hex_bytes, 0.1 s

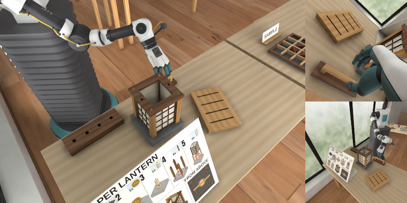R 19 716 725, 0 100 0, 62 0 -78, 42, tips 15 18 124, 24 75 125, 6 75 125, -10 40 66, -22 39 59. Base. Camera 833, -3 79 61, 100 3 0

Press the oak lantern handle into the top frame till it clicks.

8037FA8308008008008F5800800800800800800800800800800800800800800800800800800
